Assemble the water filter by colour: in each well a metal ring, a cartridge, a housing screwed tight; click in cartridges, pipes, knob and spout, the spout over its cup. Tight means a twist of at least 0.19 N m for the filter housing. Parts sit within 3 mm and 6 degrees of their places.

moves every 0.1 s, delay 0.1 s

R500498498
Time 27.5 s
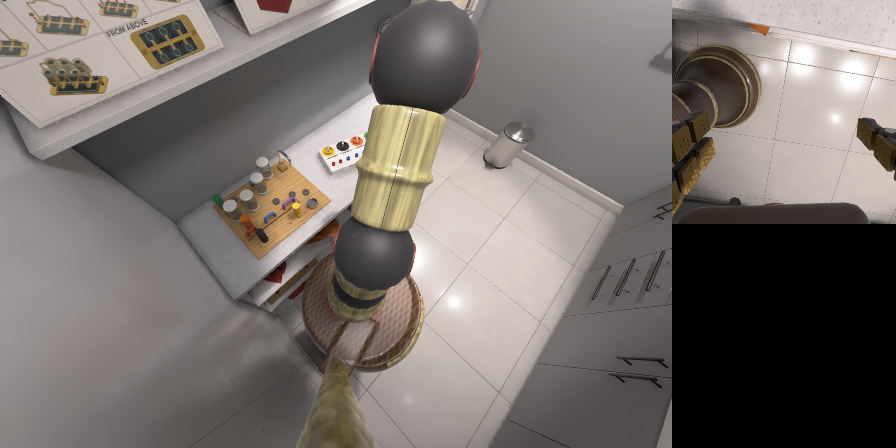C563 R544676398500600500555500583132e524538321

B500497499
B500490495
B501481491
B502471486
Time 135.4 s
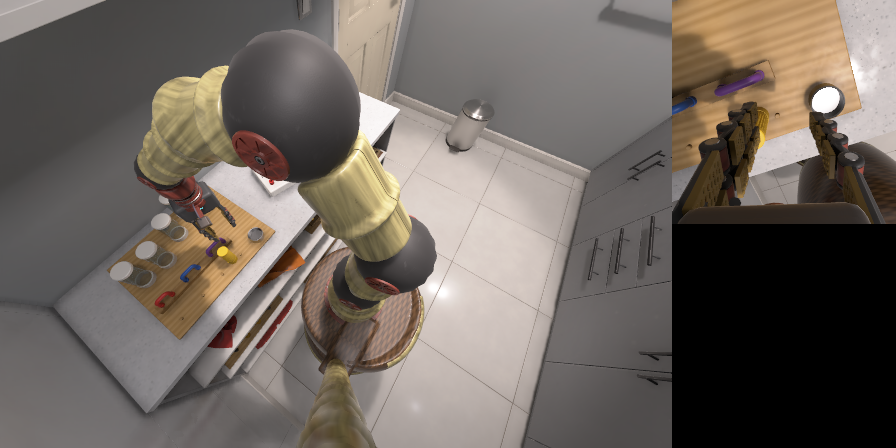C563 R413660330500600502579499562051e494533296

R497506476
R499509490
R500506498
hold
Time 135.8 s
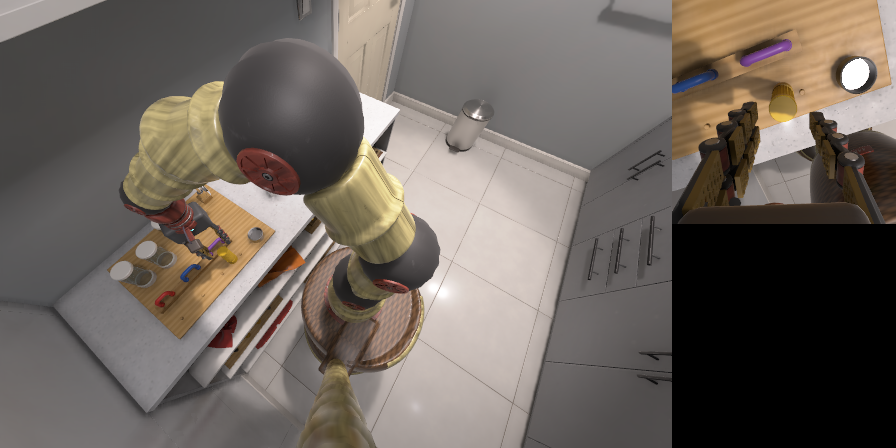C563 R411663318500600501579500562051e494533294

hold
hold
hold
hold
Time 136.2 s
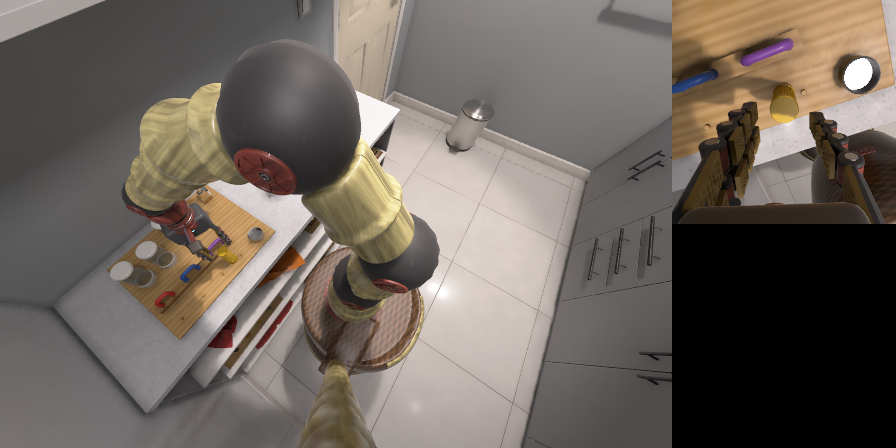C563 R411663318500600500579500562051e494533294

R502499502
hold
hold
hold
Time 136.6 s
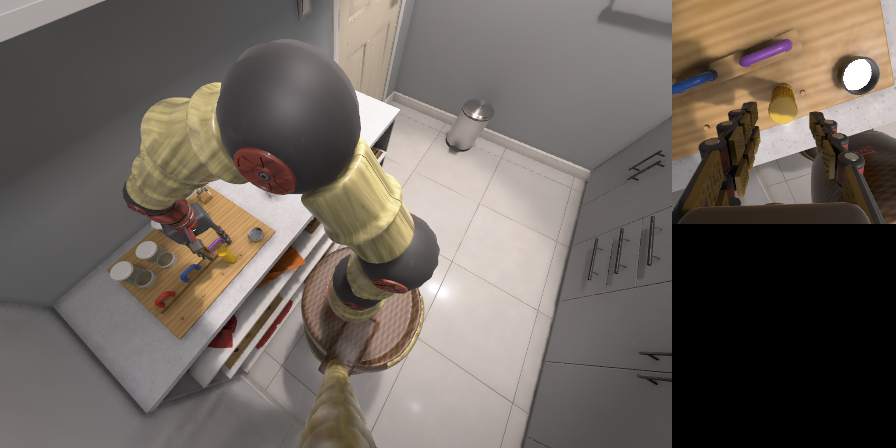C563 R412663318500600500579500562051e494533294

R501504500
R500510501
R500519501
R500525501
R502527501
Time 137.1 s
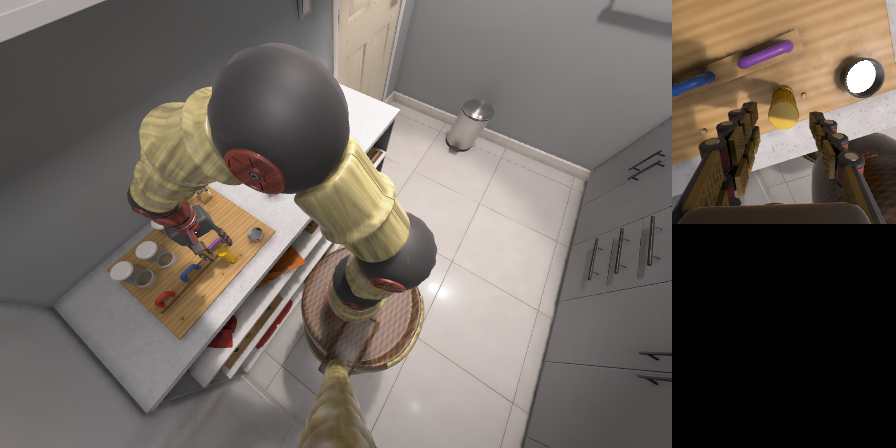C563 R411668319500600500579500562051e491534295

R502524500500500500471
R502517500
R501510500
R502504500
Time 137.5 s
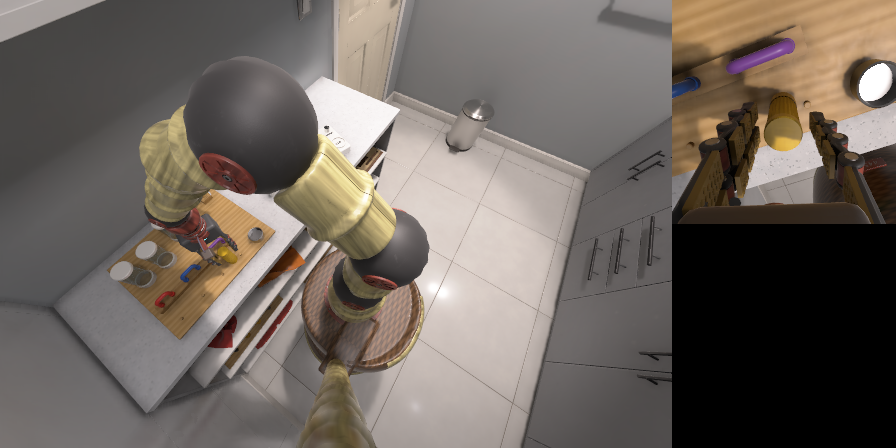C563 R411678319500600500579500562050e485537297

R502501500
hold
hold
hold
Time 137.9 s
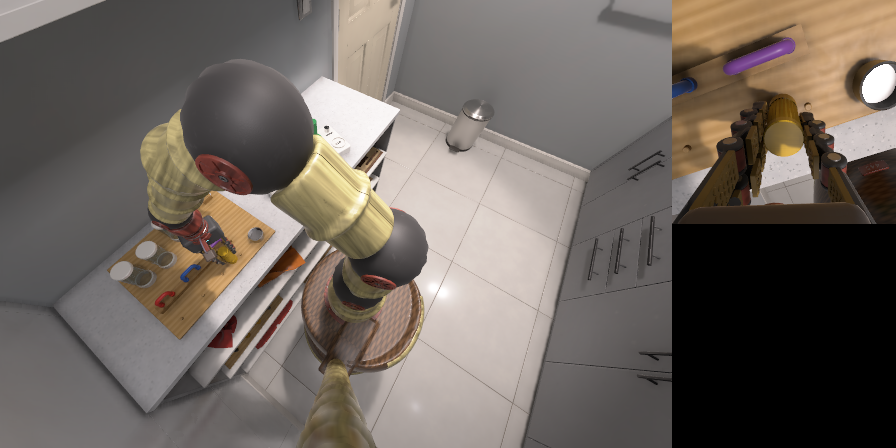C563 R411680319500600500579500562031e484538297

R501497501
R501492501
R501485500
R501482500
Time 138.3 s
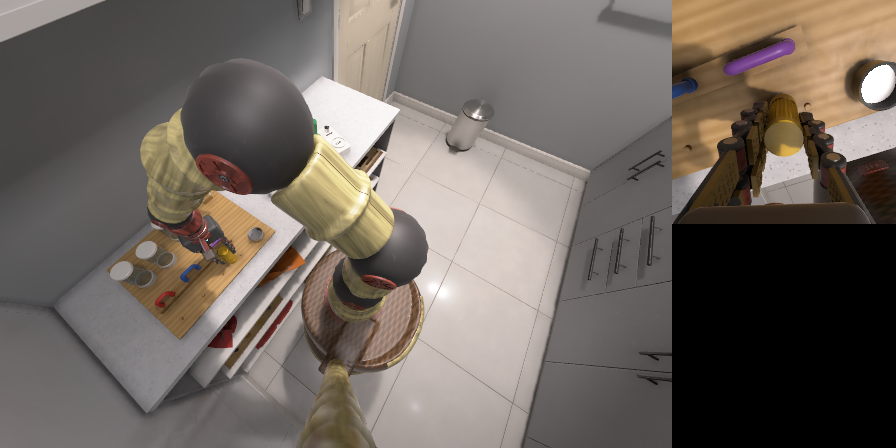C563 R411679319500600500579500562030e484538297

R502484500
R501490500
R501495500
hold
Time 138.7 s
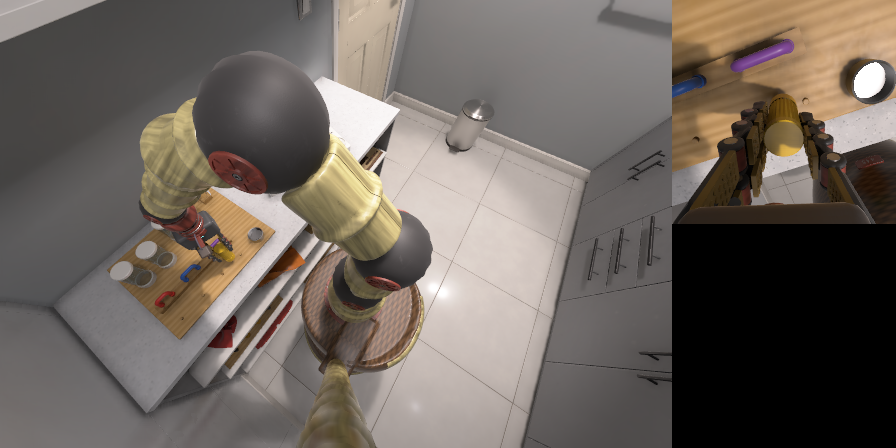C563 R411673319500600500579500562030e487536296

hold
R502493505
R503488511
R505485523
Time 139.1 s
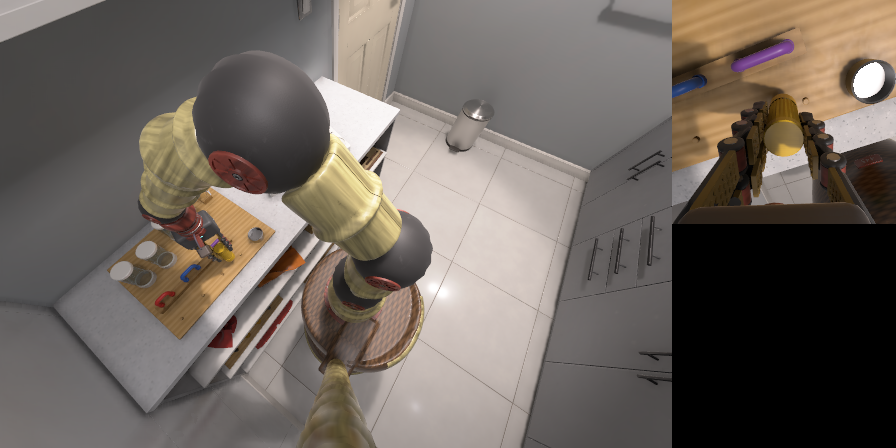C563 R411673319500600500579500562030e488536296

R507486535
R508488546
R509489551
R510490554
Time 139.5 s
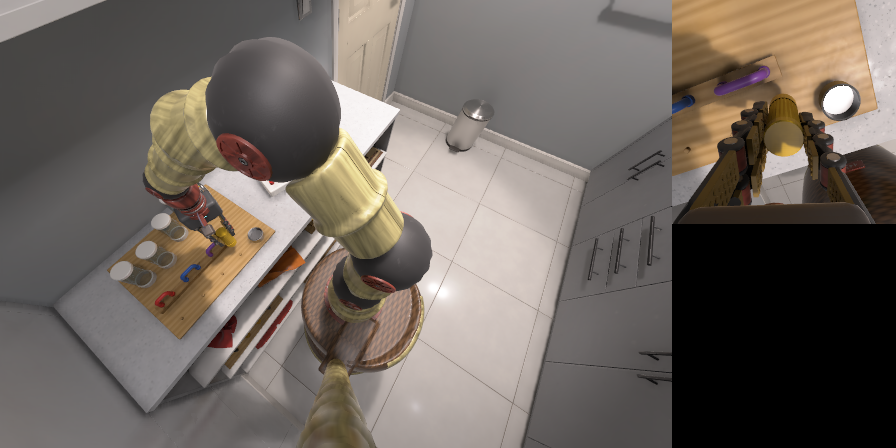C563 R413667332500600499579501562030e490535299

R510490554
R510491554
R510490555
R510490555
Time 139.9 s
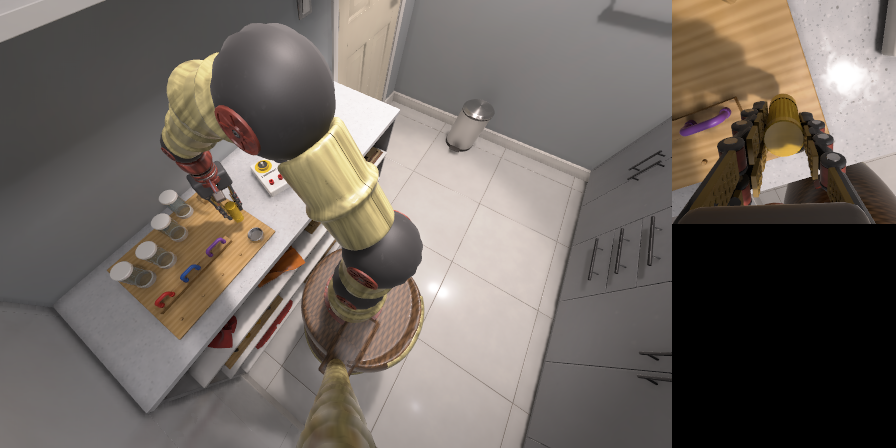C563 R416664354500600499579501562030e488536306

R510491555
R509492555
R509493555
R510494554
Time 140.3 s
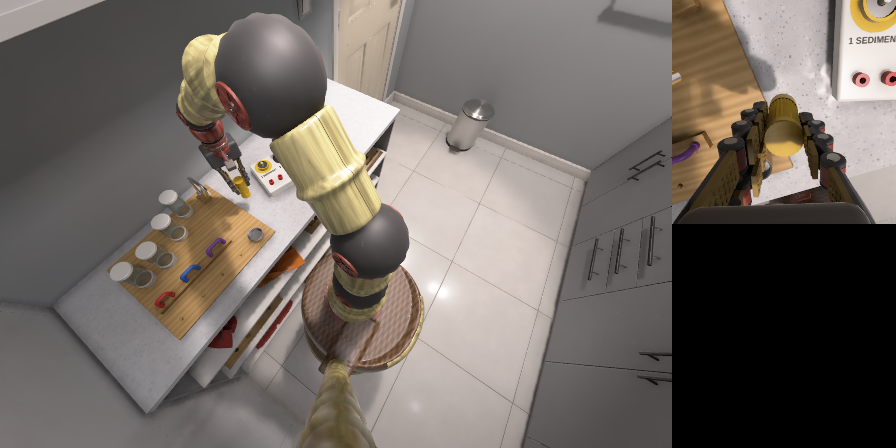C563 R420661377500600499579501562030e486538315

R510494554
R509495554
R509497553501500499500
R508501546
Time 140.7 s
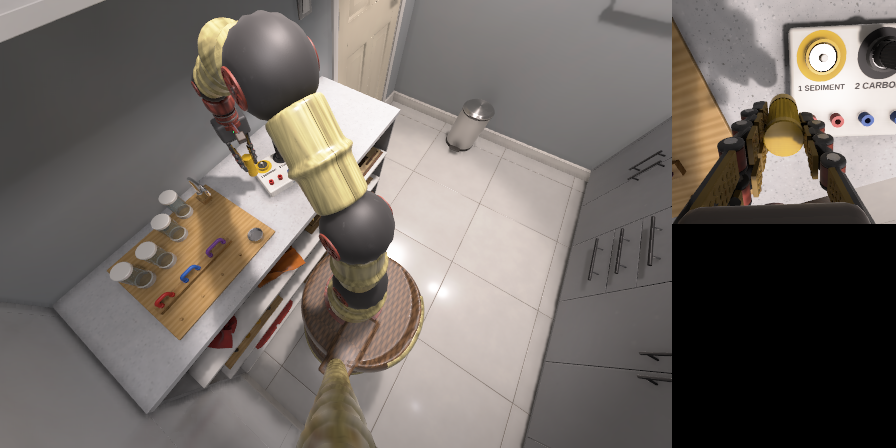C563 R423659399500600499579501562030e483542327

R506504537
R504508521
R502509509
hold
